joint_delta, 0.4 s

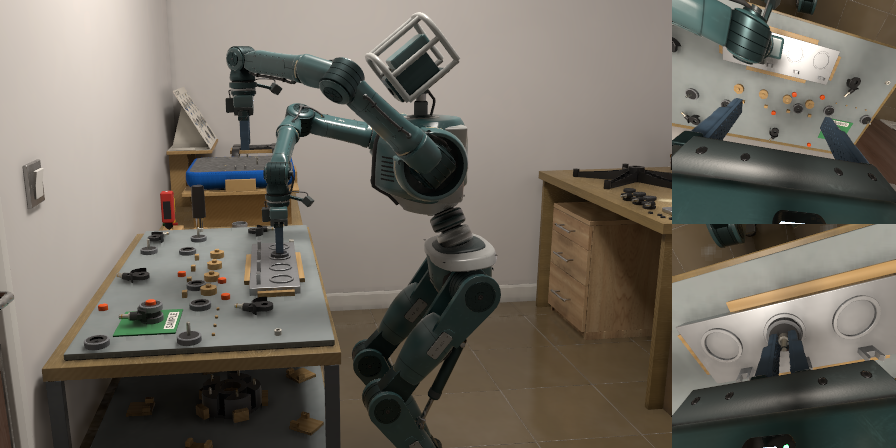R joints 105 8 -116 93 -75 66 -102, 426 11 63, 0 0 -100, 0 100 0, 13. L joints 135 12 -119 63 -45 97 -138, 504 89 367, 0 0 -100, 0 100 0, 110. Torso joints 340. Base. Camera 448 1873 585, -9 -97 -24, -99 10 -2

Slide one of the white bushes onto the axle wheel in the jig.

R499500500499499500499514 B500500500
